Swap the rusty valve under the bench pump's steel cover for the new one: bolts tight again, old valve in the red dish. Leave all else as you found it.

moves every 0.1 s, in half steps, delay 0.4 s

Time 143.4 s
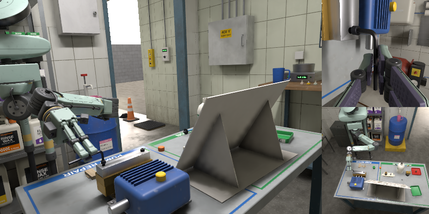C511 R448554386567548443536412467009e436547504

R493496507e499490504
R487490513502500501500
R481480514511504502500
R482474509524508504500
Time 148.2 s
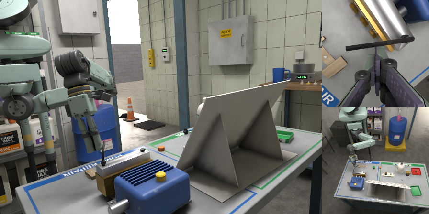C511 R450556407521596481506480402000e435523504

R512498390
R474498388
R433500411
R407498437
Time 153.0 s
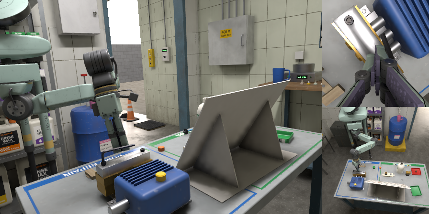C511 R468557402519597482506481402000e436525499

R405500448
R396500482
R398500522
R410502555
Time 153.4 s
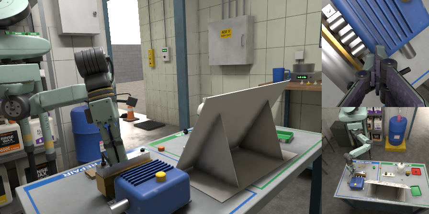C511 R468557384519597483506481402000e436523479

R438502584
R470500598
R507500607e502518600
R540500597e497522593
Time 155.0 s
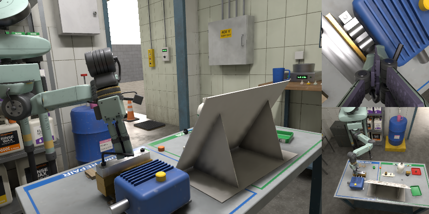C511 R471557393519597482507481402000e437525487

R422502515
R437502532
R459502540
R470502537
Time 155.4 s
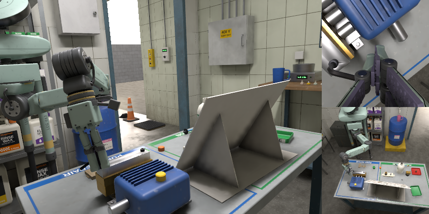C511 R456557378520596483506481402000e435523475

R478502533
R481502528
R487502520e502510511
hold
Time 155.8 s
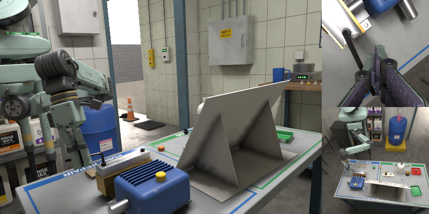C511 R446557383521596481506480402000e436523481

hold
hold
R499500504
R502494501
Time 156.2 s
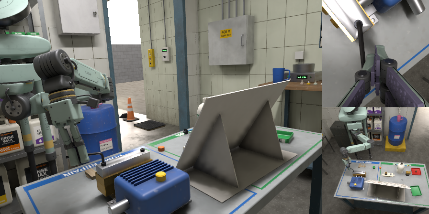C511 R443556387521596481506479402000e436524485

R504476498
R505456496497500501500
R504446505487500501500
R503454521474500502500
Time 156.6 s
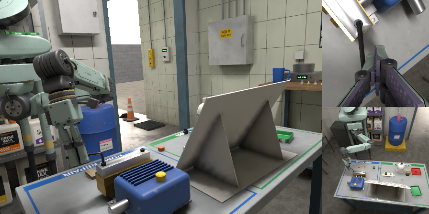C511 R443557387521596481506480402000e436525484

R501470537457502502500
R502486547446502502522
R501506544438502502500
R502520536435502499500
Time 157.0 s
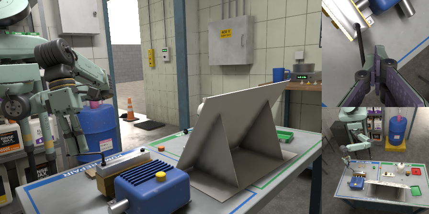C511 R444548387520595477507475403000e436522485

R501532520437504496500
R502536508443504495500
R501528503456504497500
R502520501472502498500
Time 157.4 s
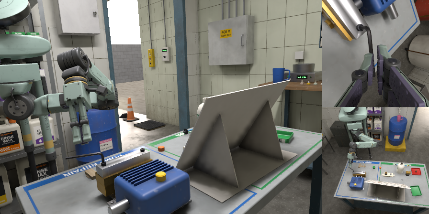C511 R444546395519583447506445417004e436537508

R500510500487502498500
hold
hold
hold
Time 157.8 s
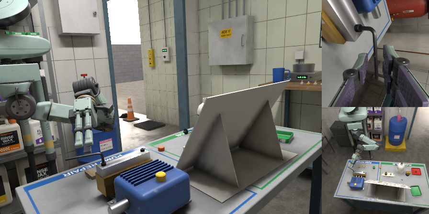C511 R444552398519553417502415447022e425567523

hold
hold
hold
hold
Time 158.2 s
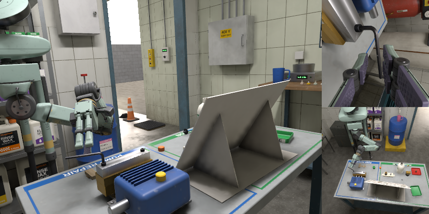C511 R444553398519550415501414450022e422572525

hold
hold
hold
hold
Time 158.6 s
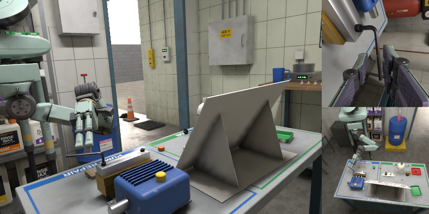C511 R444553398519550415501414449022e423572524

hold
hold
hold
hold
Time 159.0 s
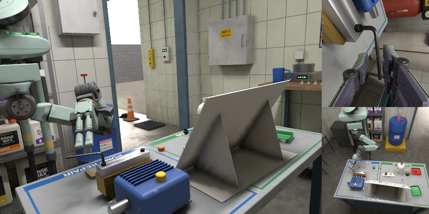C511 R444553398519550415501414449022e423572524

hold
hold
R501502496499498502494
R502506489499498504500
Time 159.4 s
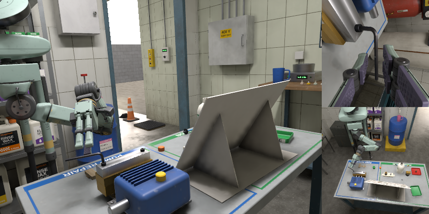C511 R444553398519550415501414449022e423572524

R505510482498496506500
R509510477498496506500
R506510480498496506500
R503506485
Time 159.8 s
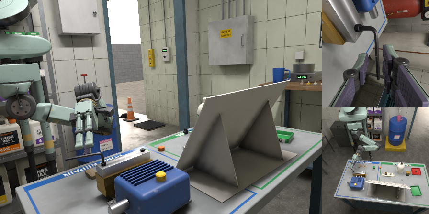C511 R444553397519550415502414450019e423572524

R502504494501498503500
hold
R500500500
hold
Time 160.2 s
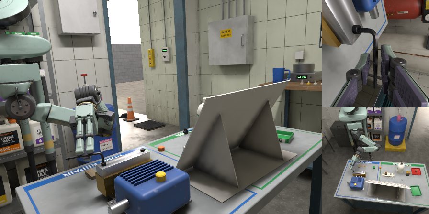C511 R445555393519550415507413451016e424573521

R500500500500500500484
R500500500
hold
hold
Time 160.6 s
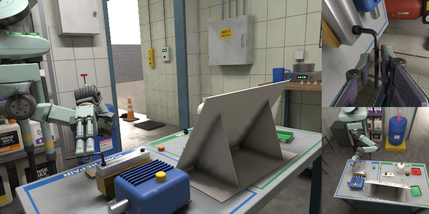C511 R446556392519550416509414450016e424573520

hold
hold
hold
hold
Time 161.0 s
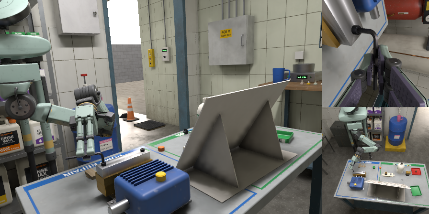C511 R446555392519550416509414451006e424573520

R500498500
R502496501499500502500
R502488501499500504500
R502476501
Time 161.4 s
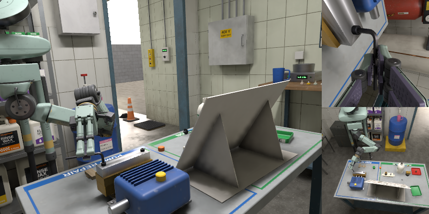C511 R446555392519550416508413451005e424573520

R500470500499500502500
R500472500
R500484500
hold
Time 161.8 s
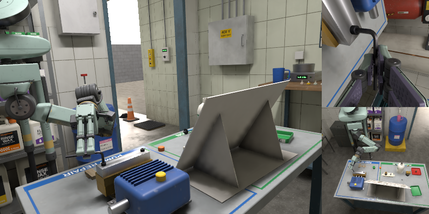C511 R446555392518550415510413451005e424573520

R500498500
hold
hold
R501500506506504492500
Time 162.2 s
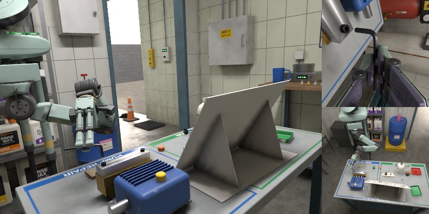C511 R446549392518550415510413451005e426569519

R499498512510510482500
R497496522516518465500
R496496531523526452500
R495496535529532447500
R495496535532536446500
R494496537532538446500
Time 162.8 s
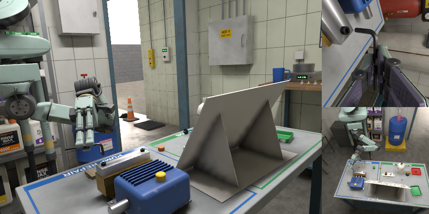C511 R446549393518552416504415448005e427567520

R494496537532540446500
R496496538532542446500
R494496537532544449500
R496498538534544450500
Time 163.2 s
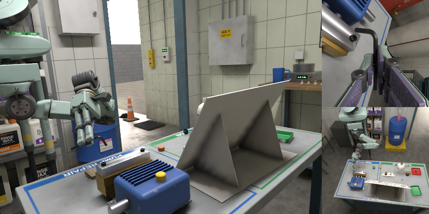C511 R445548400521559422463431437005e427558526

R494502537534544450500
R497516537534546453500
R497530537533548455500
R496542538535550456500
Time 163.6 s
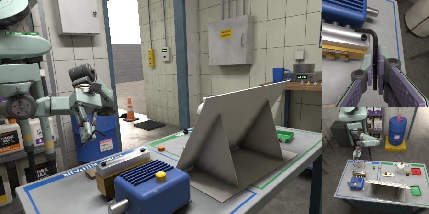C511 R444548408523568430425466443005e427548531

R495546540536550457500
R496546538537550460500
R494546537536552461500
R496550538538554463500e487492520
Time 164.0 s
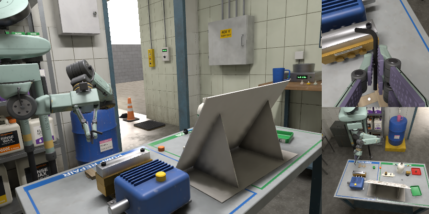C511 R443550416526575439406506467005e425541535

R496550538538554465500e488492518
R496548538539554468500
R495546535536552469500
R496550531531544475500
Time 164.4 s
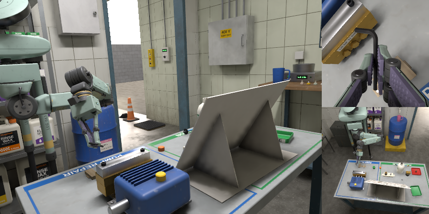C511 R442560423529581449408538508005e422539541

R495550521521530483500
R498542511513516492500
R499528504504506498500
R500514500
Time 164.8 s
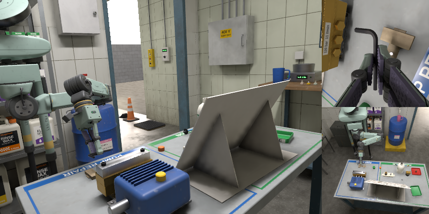C511 R441570431532586459430550551005e419537545

R500504500500500500500
hold
hold
R500502500
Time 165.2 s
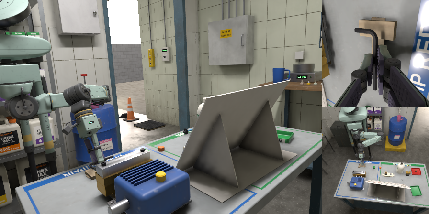C511 R441578434533587464443549566005e418538546

R502506501
R500510500
R500512500
R500512500
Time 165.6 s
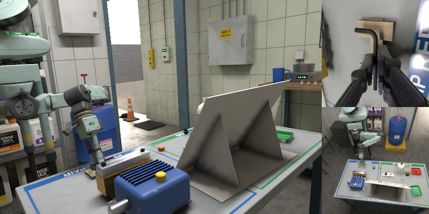C511 R440579434533587464443549566005e418538546

R500508500
R500504500
R500502500500500500510
R500500500500500500508
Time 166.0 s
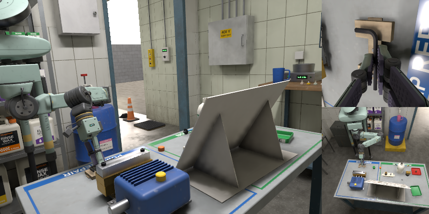C511 R441581434533587464443549566005e418539546

hold
hold
hold
R499494502
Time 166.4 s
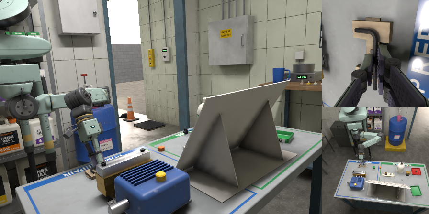C511 R441582434533587464443549566005e418539546

R498484503
R494464505
R492446504
R489430502502500501500
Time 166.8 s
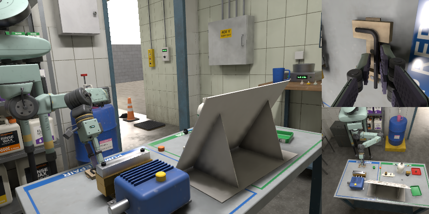C511 R441582434533587464443549566014e418539546

R488426497502502504540
R483430493505502506540
R480438491507500507540
R479440488508500506540
